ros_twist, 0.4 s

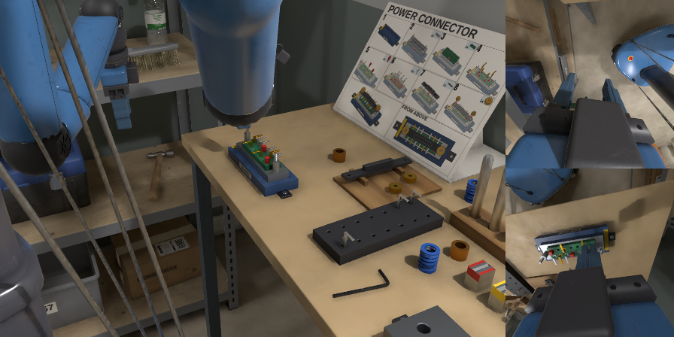R 479 178 101, 0 0 -100, 36 93 0, 4. L 324 383 105, 9 6 -99, -56 -82 -10, 54. Base. Camera -201 -511 545, 62 60 -50, 69 -72 -2

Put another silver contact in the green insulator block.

right_twist: {linear: {x: -0.001, y: 0.001, z: -0.020}, angular: {x: -0.01, y: -0.02, z: -0.02}}
right_gripper: {position: 0.006}
left_twist: {linear: {x: 0.000, y: 0.000, z: 0.000}, angular: {x: 0.00, y: 0.00, z: 0.00}}
left_gripper: {position: 0.054}
cmd_vel: {linear: {x: 0.000, y: 0.000}, angular: {z: 0.000}}
